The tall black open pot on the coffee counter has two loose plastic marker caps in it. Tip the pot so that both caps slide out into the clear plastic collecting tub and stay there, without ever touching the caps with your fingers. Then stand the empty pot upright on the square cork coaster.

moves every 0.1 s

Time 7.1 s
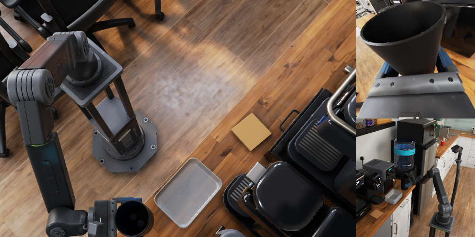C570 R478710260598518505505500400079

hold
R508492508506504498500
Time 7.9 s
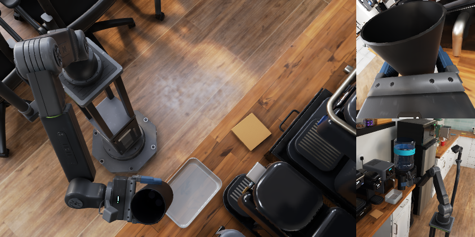C570 R490702272599510492489531405079

R523493522515509496500
R523495522515509496500
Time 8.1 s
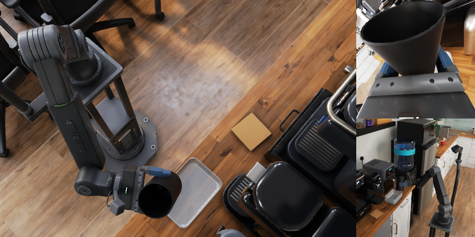C570 R495700277599508486484541410079

R524497522516508496500
R524499522516508496500
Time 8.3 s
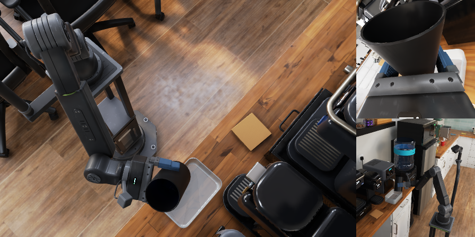C570 R500700281598507481480552417079

R524501522515509496500
R524504522515509496500
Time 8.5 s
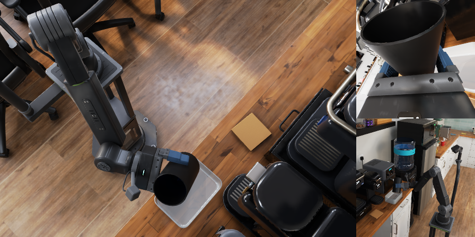C570 R505700286597506475476562425079

R525507522516509496500
R525509522516509496500
